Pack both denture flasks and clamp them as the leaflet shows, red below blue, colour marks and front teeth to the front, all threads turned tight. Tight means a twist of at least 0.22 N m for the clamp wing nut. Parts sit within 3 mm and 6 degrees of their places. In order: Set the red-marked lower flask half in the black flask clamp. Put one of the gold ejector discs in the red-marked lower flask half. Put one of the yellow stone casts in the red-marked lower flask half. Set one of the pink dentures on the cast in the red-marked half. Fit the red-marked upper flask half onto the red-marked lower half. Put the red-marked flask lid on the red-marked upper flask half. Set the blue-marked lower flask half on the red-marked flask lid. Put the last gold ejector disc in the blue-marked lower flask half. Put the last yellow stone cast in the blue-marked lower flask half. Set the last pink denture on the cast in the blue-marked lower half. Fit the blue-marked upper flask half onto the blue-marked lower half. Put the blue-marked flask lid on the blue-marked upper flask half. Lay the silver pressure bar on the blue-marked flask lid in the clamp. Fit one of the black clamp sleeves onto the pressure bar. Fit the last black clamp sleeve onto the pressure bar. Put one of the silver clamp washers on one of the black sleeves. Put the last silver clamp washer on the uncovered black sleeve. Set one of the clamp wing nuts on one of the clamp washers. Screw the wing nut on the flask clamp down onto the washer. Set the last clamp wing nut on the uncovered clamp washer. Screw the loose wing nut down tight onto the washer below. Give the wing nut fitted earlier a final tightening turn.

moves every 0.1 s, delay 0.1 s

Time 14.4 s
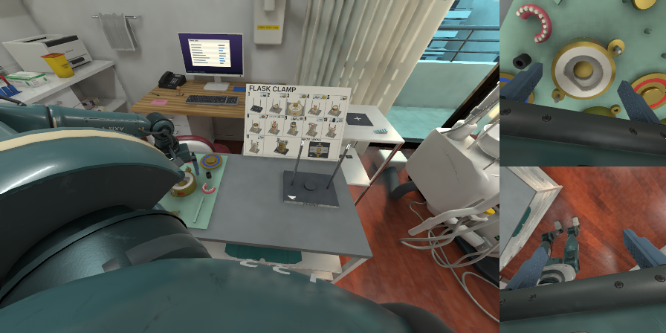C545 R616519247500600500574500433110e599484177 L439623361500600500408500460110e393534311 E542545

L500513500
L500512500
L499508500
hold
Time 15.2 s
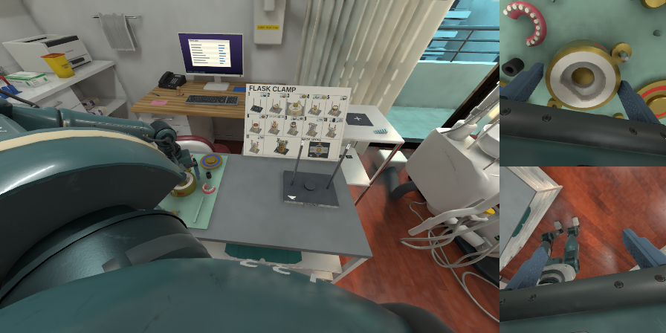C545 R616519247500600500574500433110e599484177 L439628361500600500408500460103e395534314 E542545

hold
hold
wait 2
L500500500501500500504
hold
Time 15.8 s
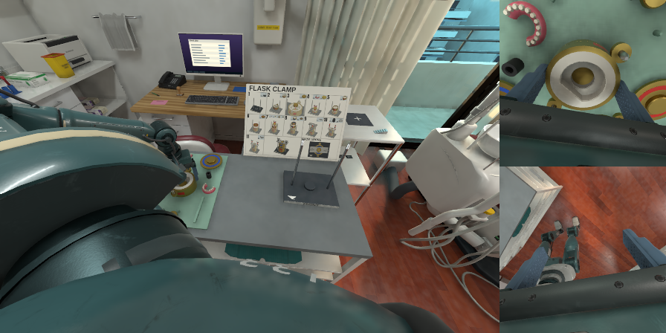C545 R616519247500600500574500433110e599484177 L439628361500600500408500460095e395534314 E542545

hold
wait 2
L501487500
L501471500e494499488
L503453501e491499482
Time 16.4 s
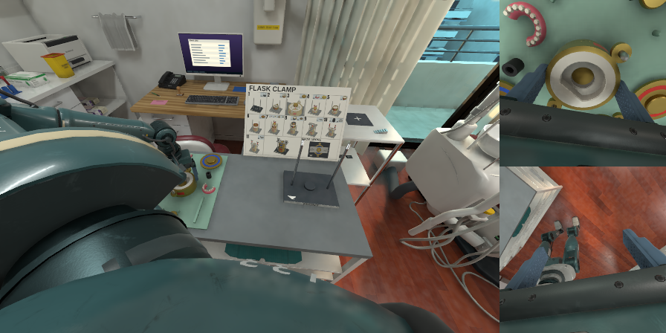C545 R616519247500600500574500433110e599484177 L439627360500600500408500460095e394534313 E542545

L508442499e494499486
L522444499500500500500e500502499
L538451500
L551461500499499499500
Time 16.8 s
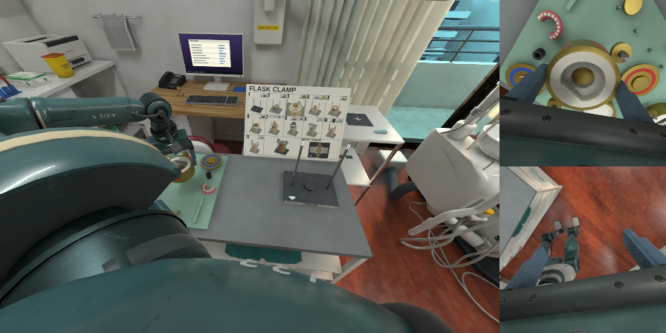C545 R616519247500600500574500433110e600485177 L443605360500600500408500460095e392534308 E542545

L557468499
L559471498
L558472499501499500500
L558472499
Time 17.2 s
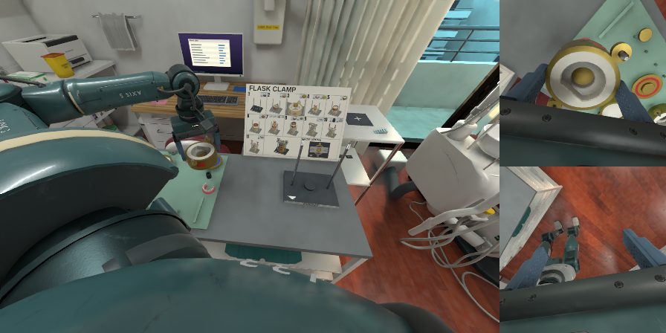C545 R616519247500600500574500433110e599484177 L466591360500600500409500459095e401536323 E542545

L558473499500499499500
L558473499
Re500500501 L558472499500499499500e552496532
L558474498e556493528
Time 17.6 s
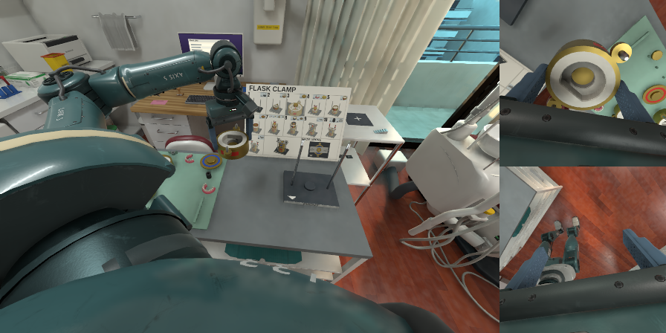C545 R616519247500600500574500433110e599484177 L491580360500600500410500457095e420538341 E542545

L558477498500499500500e555490522
L558481498e556490517
L559484499
L558489499501499499500
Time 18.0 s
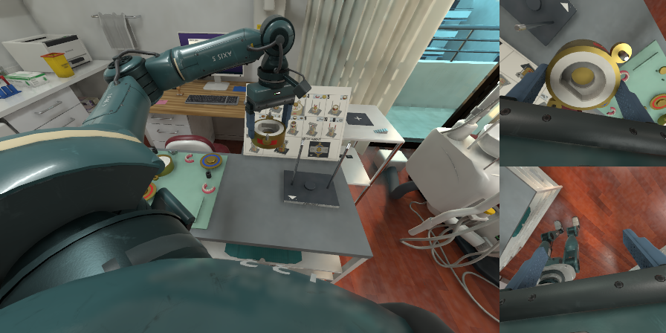C545 R616519247500600500574500433110e599484177 L517570360500600499410499456095e445534351 E542545

L557494499
L556498499
L554500498500500500500
L546500499
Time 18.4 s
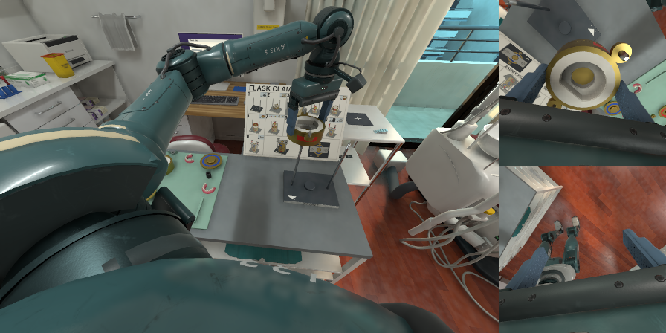C545 R616519247500600500574500433110e599484177 L542568359500600500411500455095e470532353 E542545

L534499500
L518499501
hold
L499498501500499499500
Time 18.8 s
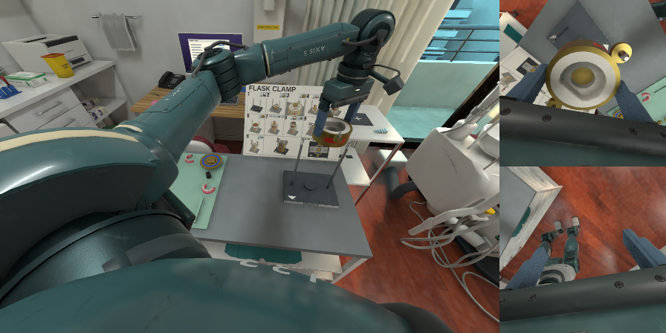C545 R616519247500600500574500433110e599484177 L558569359499600500411499455095e485531350 E542545

hold
hold
hold
Le499493500
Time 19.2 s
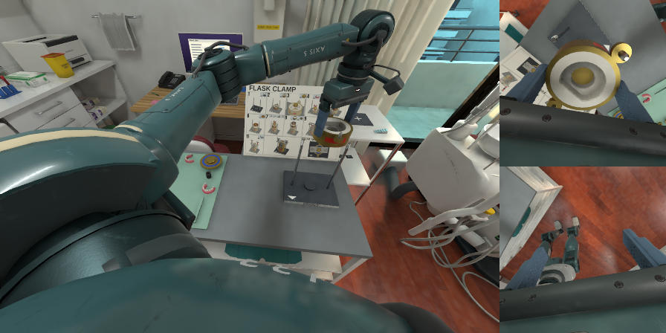C545 R616519247500600500574500433110e599484177 L558569359500600500411500454095e485531350 E542545

Le497485499
L500496499e497481498
Le498485498
hold
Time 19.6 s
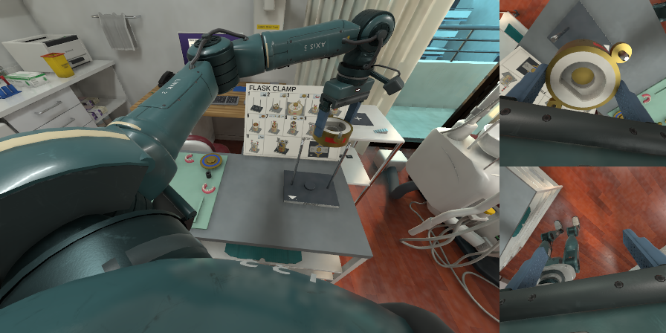C545 R616519247499600500574500433110e599484177 L558569359500600500411500454095e484526349 E542545

hold
hold
L498511502500501500500
L497526504501502500500
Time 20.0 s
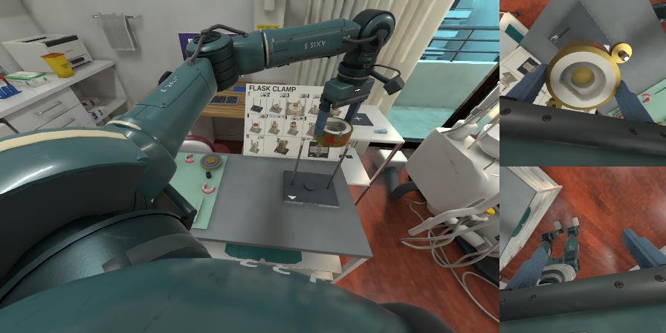C545 R616519247500600500574500433110e599484177 L558569359500600500411500454095e484525349 E542545

L497540503
L499548501500500500500
L499553500
L499554500
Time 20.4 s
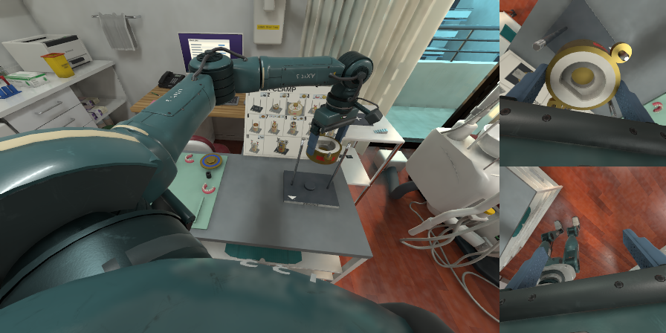C545 R616519247500600500574500433110e599484177 L557589360500600500410500456095e482533351 E542545

L500554500
L500552499e506521498
L500544499
L499533500
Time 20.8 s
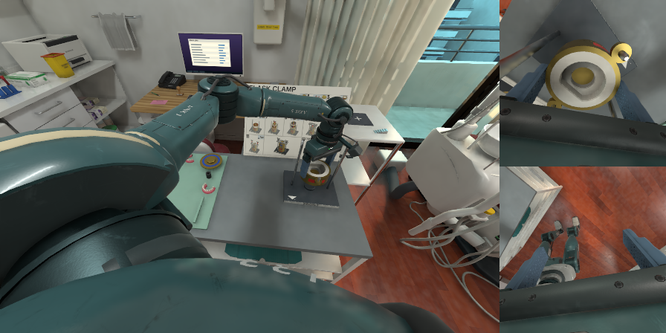C545 R616519247500600500574500433110e599484177 L557614360500600500410500456095e483544350 E542545

L499517499
L500504499
hold
hold
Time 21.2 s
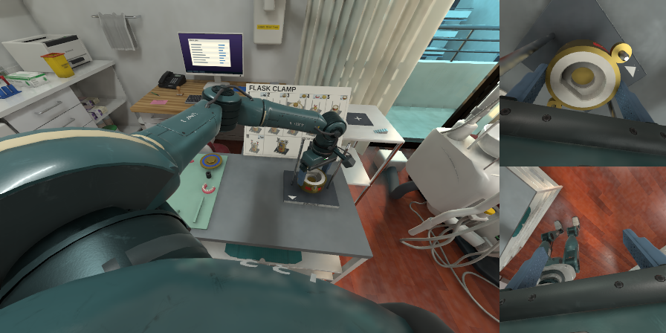C545 R616519247500600500574500433110e599484177 L557621360500600500410500456095e484548349 E542545

hold
hold
L500496500
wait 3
L499498500
L499500499
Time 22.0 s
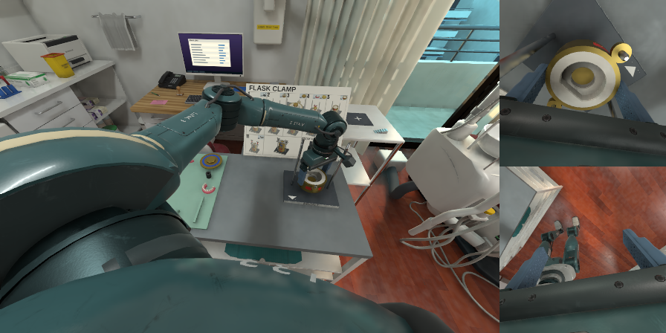C545 R616519247500600500574500433110e599484177 L557621360500600500410500456095e484548349 E542545

L500502499
L500503499
L500503500
L500503500
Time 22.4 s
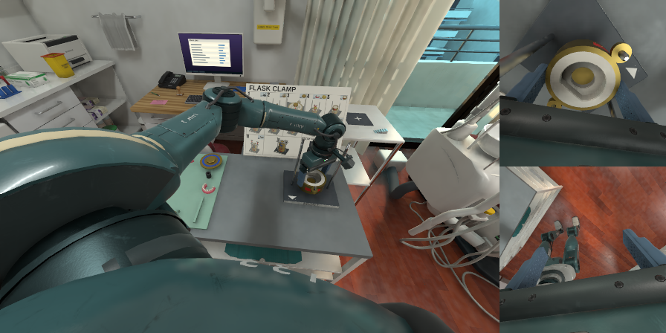C545 R616519247500600500574500433110e599484177 L557623360500600500410500456095e484549349 E542545

L500503499
L500503499
L500503500
L500503500
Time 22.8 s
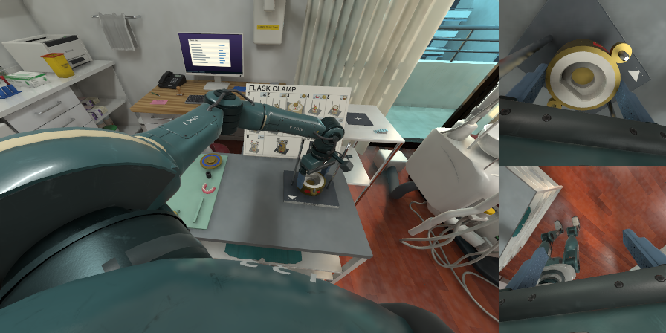C545 R616519247500600500574500433110e599484177 L557625360500600500410500456095e485550349 E542545

L499501500
L499499500
hold
hold
L499501500500500500512
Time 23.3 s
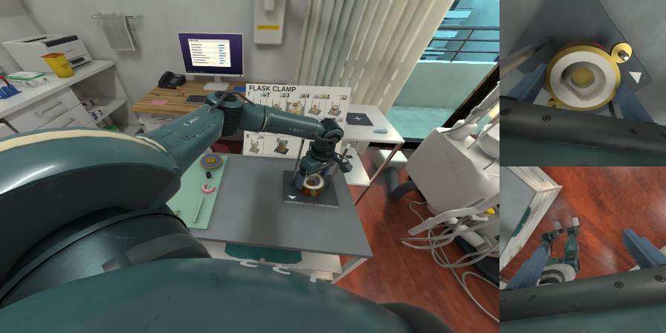C545 R616519247500600500574500433110e599484177 L557626360500600500410500456095e485551349 E542545

hold
hold
hold
L500494499
